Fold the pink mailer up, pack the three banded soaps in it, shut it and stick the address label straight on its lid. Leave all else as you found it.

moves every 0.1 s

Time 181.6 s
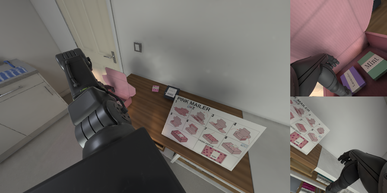C546 R606631202540582541557443559073t513496605i518582605m503582605r490583602l477580590e510609139 L426644398499600501450500414074t513504604i518418605m503417606r490417603l476417589e432542337 E559546

L501454499
hold
L501493500
hold
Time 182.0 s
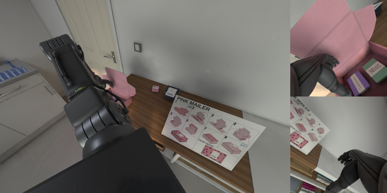C546 R606631202540582541557443559073t513496605i518582605m503582605r490583602l477580590e510609139 L425632398500600500450500414074t513504604i518418605m503417606r490417603l476417589e431533335 E559546

hold
hold
B497503500
B492508499
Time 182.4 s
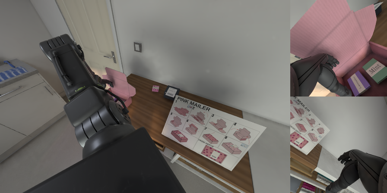C546 R606631202540582541557443559073t513496605i518582605m503582605r490583602l477580590e509609139 L426632398500600500450500414074t513504604i518418605m503417606r490417603l476417589e431533335 E559546

B487513497
B481519496
B476524496
B471529495
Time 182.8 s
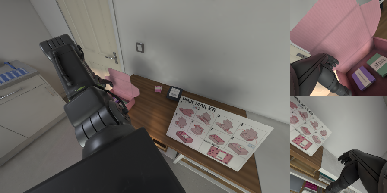C546 R606632202539582541557443559073t513496605i518582605m503582605r490583602l477580590e509609139 L425632398500600500450500414074t513504604i518418605m503417606r490417603l476417589e430533335 E559546

B467534494
B463538493
B460541493
B457543492
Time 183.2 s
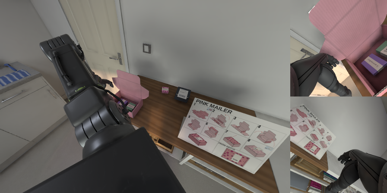C546 R606632202540582541557443559073t513496605i518582605m503582605r490583602l477580590e509609139 L425632398500600500450500414074t513504604i518418605m503417606r490417603l476417589e431533335 E559546

B454546492
B452548491
B451550491
B451550491
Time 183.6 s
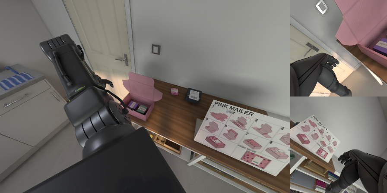C546 R606631202540582541557443559073t513496605i518582605m503582605r490583602l477580590e510609139 L426632398500600500450500414074t513504604i518418605m503417606r490417603l476417589e431533335 E559546

B451550491
B451549491
B452548491
B455546492
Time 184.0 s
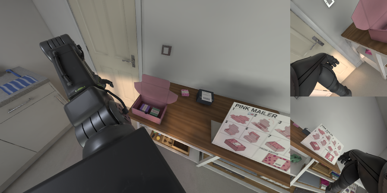C546 R606631202540582541557443559073t513496605i518582605m503582605r490583602l477580590e506609140 L426632398500600500450500414074t513504604i518418605m503417606r490417603l476417589e428533335 E559546

B458543492
B460540493
B464537494
B468533494
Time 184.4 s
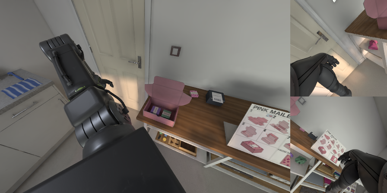C546 R606631201540582541557443559073t513496605i518582605m503582605r490583602l477580590e510609139 L426632398500600500450500414074t513504604i518418605m503417606r490417603l476417589e432533334 E559546

B472528495
B477522496
B483517497
B488512498
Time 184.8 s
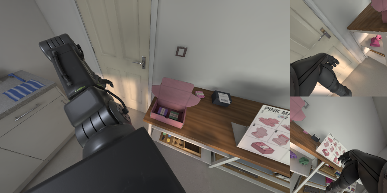C546 R607631201540582541557443559073t513496605i518582605m503582605r490583602l477580590e511609139 L426632398500600500450500414074t513504604i518418605m503417606r490417603l476417589e433533334 E559546

B493507499
B498503497
B503502491
B507503481
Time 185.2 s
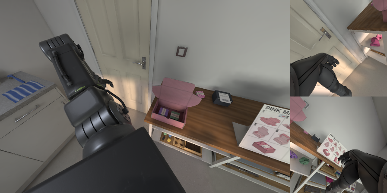C546 R606631202540582541557443559073t513496605i518582605m503582605r490583602l477580590e510609139 L426632398500600500449500414074t513504604i518418605m503417606r490417603l476417589e432533335 E559546

B510506470
B513508460
B517510451
B520512443
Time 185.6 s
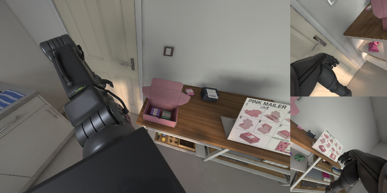C546 R606631202540582541557443559073t513496605i518582605m503582605r490583602l477580590e509609140 L426632398500600500449500414074t513504604i518418605m503417606r490417603l476417589e435533337 E559546

B522513436
B524513430
B525514426
B526515423
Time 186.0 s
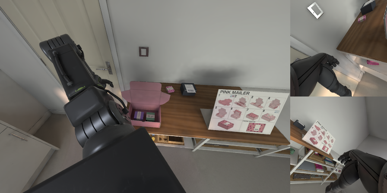C546 R606631202540582541557443559073t513496605i518582605m503582605r490583602l477580590e510609139 L426632398500600500450500414074t513504604i518418605m503417606r490417603l476417589e432533334 E559546

B527515422
B527514422
B526514424
B524514428
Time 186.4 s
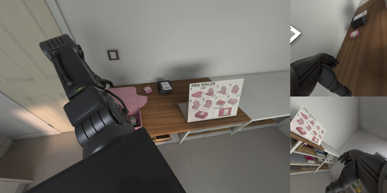C546 R606631201540582541557443559073t513496605i518582605m503582605r490583602l477580590e508609139 L426632398500600500449500414074t513504604i518418605m503417606r490417603l476417589e436533337 E559546

B522513433
B521512439
B519511446
B515509454
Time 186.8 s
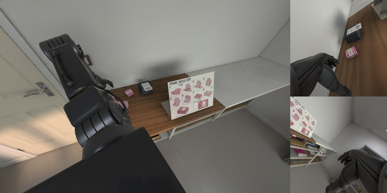C546 R606631201540582541557443559073t513496605i518582605m503582605r490583602l477580590e509609139 L426632398500600500450500414074t513504604i518418605m503417606r490417603l476417589e434533336 E559546

B512507464
B509505474
B505503485
hold
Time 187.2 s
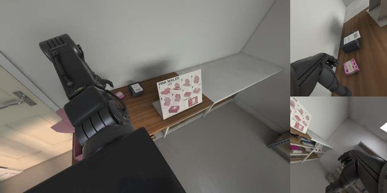C546 R606631201540582541557443559073t513496605i518582605m503582605r490583602l477580590e509609138 L425632398500600500450500414074t513504604i518418605m503417606r490417603l476417589e431533334 E559546

hold
hold
hold
hold
